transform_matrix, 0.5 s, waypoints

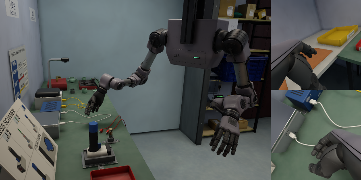R 451 -406 102, 73 43 -53, -6 -73 -68, 20, tips 15 29 124, 22 64 125, 5 64 125, -11 40 66, -27 38 60. L 378 308 140, 42 -20 -88, -84 -46 -30, 96, tips 15 12 123, 26 -105 124, 5 -106 125, -16 -106 122, -40 -102 103. Base. Camera 1152 555 569, -73 -63 -27, -66 75 3
right matrix: 0.675 -0.065 0.735 0.451 -0.536 -0.728 0.428 -0.406 0.507 -0.683 -0.526 0.102; gripper: 0.020; thumb: 0.015 0.029 0.124; index: 0.022 0.064 0.125; middle: 0.005 0.064 0.125; ring: -0.011 0.040 0.066; little: -0.027 0.038 0.060
left matrix: 0.344 -0.837 0.425 0.378 -0.868 -0.456 -0.197 0.308 0.358 -0.301 -0.884 0.140; gripper: 0.096; thumb: 0.015 0.012 0.123; index: 0.026 -0.105 0.124; middle: 0.005 -0.106 0.125; ring: -0.016 -0.106 0.122; little: -0.040 -0.102 0.103
base: 0.000 0.000 0.000

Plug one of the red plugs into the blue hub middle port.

right matrix: 0.711 0.212 0.671 0.418 -0.020 -0.947 0.320 -0.355 0.703 -0.241 -0.669 0.085
left matrix: 0.343 -0.838 0.425 0.378 -0.868 -0.456 -0.197 0.308 0.359 -0.301 -0.883 0.140
